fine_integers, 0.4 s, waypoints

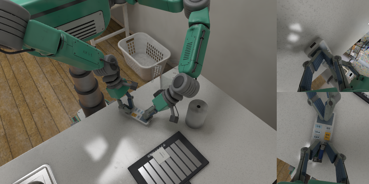R 418 53 41, 38 14 -91, 34 -94 0, 17. L 490 88 34, -33 -57 -75, 10 -81 57, 0. Base. Camera 857 -171 729, -54 34 -77, 58 81 -5
41825,5278,4112,-29595,-5220,-6246,1679,49002,8770,3438,24784,-110,-4563,0,0,0,0

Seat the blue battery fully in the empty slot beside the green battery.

42002,5536,5665,-29049,-11465,-5479,0,49016,8780,3313,24795,-110,-4565,0,6,16,-2
